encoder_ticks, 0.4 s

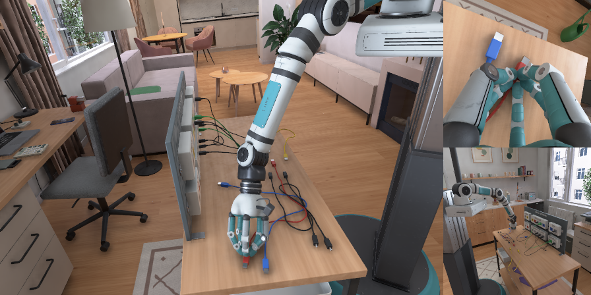R joints -58 94 57 -93 -26 161, 328 647 820, -15 59 -79, 98 0 -19, 9, tips 0 -12 145, 12 -4 145, 7 10 145, -7 11 146, -13 -5 145. Torso joints 943. Base. Camera 108 1088 1410, 45 -75 -48, -88 -47 -9
1384,3113,2695,993,1750,3884,9,0,-12,145,12,-4,145,7,10,145,-7,11,146,-13,-5,145,943,0,0,2048

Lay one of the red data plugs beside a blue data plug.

1381,3104,2702,992,1751,3887,25,0,-21,147,20,-6,147,12,17,146,-12,16,147,-19,-6,147,943,0,0,2048
